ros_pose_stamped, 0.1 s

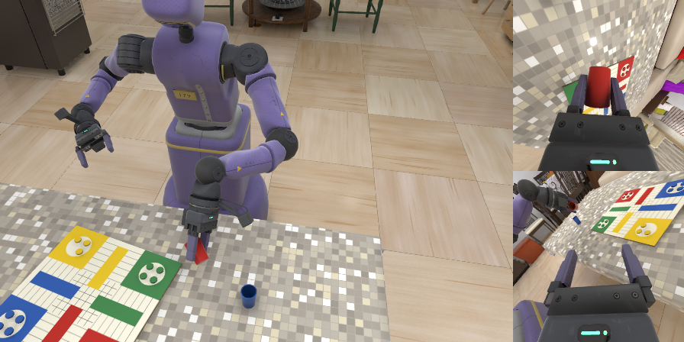R 345 -212 605, 78 61 -13, 54 -76 -37, 68. L 582 129 583, 63 -5 -78, 73 -31 61, 33. Camera 1020 319 1252, -73 -11 -68, -17 99 2
right_pose: {position: {x: 0.3448, y: -0.2125, z: 0.6051}, orientation: {x: -0.743, y: -0.107, z: -0.573, w: 0.329}}
right_gripper: {position: 0.0680}
left_pose: {position: {x: 0.5815, y: 0.1290, z: 0.5834}, orientation: {x: 0.768, y: 0.546, z: 0.254, w: 0.215}}
left_gripper: {position: 0.0330}

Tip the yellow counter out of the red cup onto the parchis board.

right_pose: {position: {x: 0.3448, y: -0.2125, z: 0.6051}, orientation: {x: -0.743, y: -0.108, z: -0.573, w: 0.329}}
left_pose: {position: {x: 0.5912, y: 0.0684, z: 0.5762}, orientation: {x: 0.862, y: 0.387, z: 0.275, w: 0.177}}
left_gripper: {position: 0.0282}
